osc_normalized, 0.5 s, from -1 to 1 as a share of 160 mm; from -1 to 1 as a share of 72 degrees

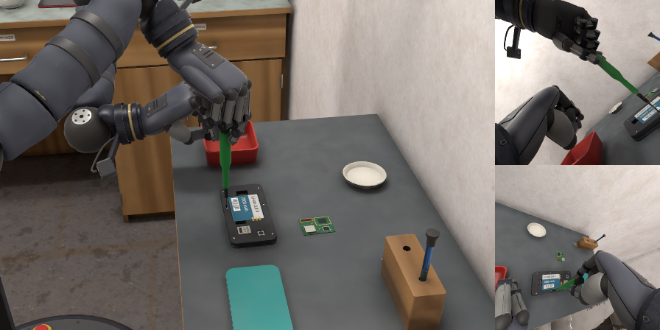R 421 -94 1021, 1 -5 -100, 93 -37 3, 2, tips 16 35 124, 16 59 125, 6 45 63, -10 43 56, -22 42 50. L 414 21 962, 84 25 -49, -51 3 -86, 0, tips 21 -44 80, 18 -48 125, 6 -43 74, -10 -40 67, -22 -39 60. Base. Camera 509 -868 1489, -6 83 -56, 100 7 -1

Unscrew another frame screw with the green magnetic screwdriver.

[0.000, -0.001, 0.017, 0.000, 0.000, 0.000, 1.00, 0.000, 0.000, 0.000, 0.000, 0.000, 0.000, 0.000, 0.000, 0.000, 0.000, 0.000, 0.000, 0.000, 0.000, 0.000, 0.000, 0.000, 0.000, 0.000, 0.000, 0.000, 1.00, 0.000, 0.000, 0.000, 0.000, 0.000, 0.000, 0.000, 0.000, 0.000, 0.000, 0.000, 0.000, 0.000, 0.000, 0.000, 0.000, 0.000, 0.000]
